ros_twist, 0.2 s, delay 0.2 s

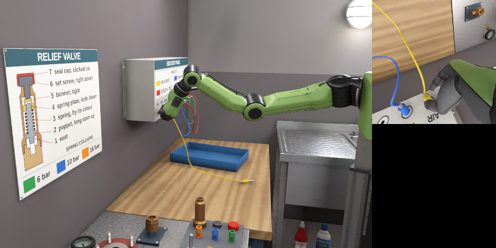R 462 -751 348, -24 -91 -33, 52 17 -84, 13, tips 17 27 124, 21 66 126, 7 43 69, -10 40 61. Base. Camera 1434 189 599, -75 -63 -22, -64 76 1

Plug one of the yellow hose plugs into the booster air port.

twist: {linear: {x: 0.002, y: 0.000, z: 0.001}, angular: {x: 0.00, y: 0.00, z: 0.00}}
gripper: {position: 0.013}
thumb: {thumb_x: 0.000, thumb_y: 0.000, thumb_z: 0.000}
index: {index_x: -0.006, index_y: -0.001, index_z: 0.000}
middle: {middle_x: 0.000, middle_y: 0.000, middle_z: 0.000}
ring: {ring_x: 0.000, ring_y: 0.000, ring_z: 0.007}
cmd_vel: {linear: {x: 0.000, y: 0.000}, angular: {z: 0.00}}
